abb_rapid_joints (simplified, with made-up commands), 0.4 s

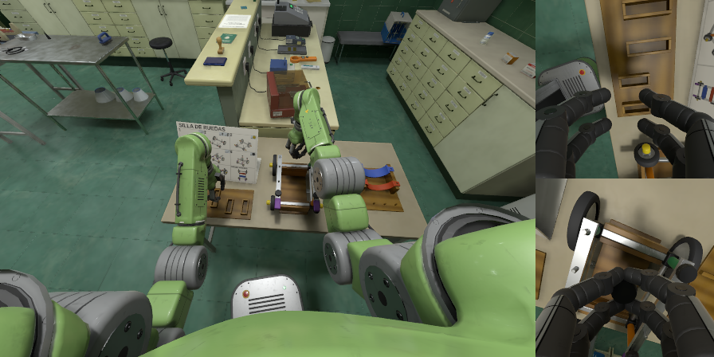R joints 2 24 70 2 140 119 -144, 623 -215 201, 0 1 -100, 20 -98 -1, 0, tips 19 -7 146, 18 6 145, -18 6 146, -18 -6 146. L joints -7 -16 70 63 108 162 -85, 480 146 188, 0 0 -100, 94 -34 0, 29, tips 19 22 147, 18 -23 147, -18 -22 146, -18 23 147. Torso joints 802. Base. Head -8 56. Camera 104 -10 808, 55 -8 -83, -14 -99 0
T_ROB_R: MoveAbsJ [1.9,24.5,70.1,1.8,140.0,118.9,-143.8], v10, fine, tool0;
T_ROB_R: g_MoveTo 0.0;
T_ROB_R: Set_thumb [18.9,-6.6,145.6];
T_ROB_R: Set_index [18.4,5.6,145.2];
T_ROB_R: Set_middle [-18.4,5.6,145.6];
T_ROB_R: Set_ring [-18.4,-6.3,145.7];
T_ROB_L: MoveAbsJ [-7.3,-15.5,69.9,63.5,107.8,161.9,-84.5], v10, fine, tool0;
T_ROB_L: g_MoveTo 28.7;
T_ROB_L: Set_thumb [18.8,22.1,146.7];
T_ROB_L: Set_index [18.4,-22.6,146.5];
T_ROB_L: Set_middle [-18.4,-22.1,146.4];
T_ROB_L: Set_ring [-18.4,22.8,146.8];
Set_torso [801.8];
Set_base [0.0,0.0,0.0];
Set_head [-8.0,56.1];

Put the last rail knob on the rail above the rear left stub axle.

T_ROB_R: MoveAbsJ [-3.9,41.0,51.7,1.4,142.0,114.9,-146.5], v200, fine, tool0;
T_ROB_R: Set_thumb [18.5,0.0,142.7];
T_ROB_R: Set_index [18.4,-4.7,140.6];
T_ROB_R: Set_middle [-18.4,-6.0,140.2];
T_ROB_R: Set_ring [-18.4,5.5,140.3];
T_ROB_L: MoveAbsJ [-7.3,-15.7,70.1,63.5,107.7,162.0,-84.6], v10, fine, tool0;
T_ROB_L: g_MoveTo 28.8;
T_ROB_L: Set_thumb [18.8,22.2,146.7];
T_ROB_L: Set_index [18.4,-22.8,146.5];
T_ROB_L: Set_middle [-18.4,-22.2,146.3];
T_ROB_L: Set_ring [-18.4,22.9,146.8];
Set_base [0.0,0.1,0.0];
Set_head [-7.9,56.1];
